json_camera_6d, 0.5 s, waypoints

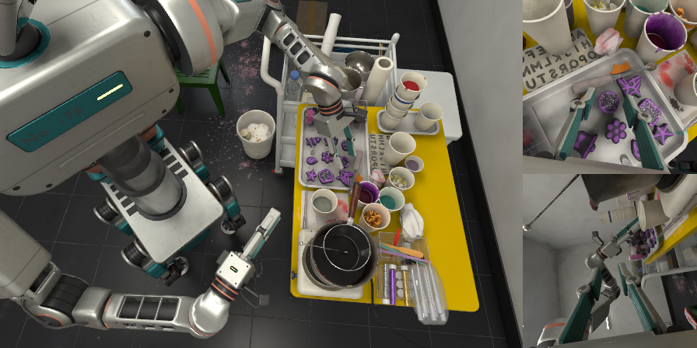R 28 110 741, 57 -77 28, 6 38 92, 30. L 258 -53 931, 38 70 61, -73 63 -27, 50. Camera 871, -3 -42 -91
{"right": {"position": [0.028, 0.110, 0.741], "rotation": [0.822, 0.506, -0.262, 0.061, 0.379, 0.923], "gripper": 0.030}, "left": {"position": [0.258, -0.053, 0.931], "rotation": [0.574, 0.340, -0.745, -0.726, 0.633, -0.270], "gripper": 0.050}}

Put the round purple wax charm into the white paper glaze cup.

{"right": {"position": [0.028, 0.110, 0.741], "rotation": [0.822, 0.506, -0.262, 0.061, 0.379, 0.923], "gripper": 0.030}, "left": {"position": [0.259, -0.048, 0.940], "rotation": [0.572, 0.344, -0.745, -0.726, 0.635, -0.264], "gripper": 0.035}}
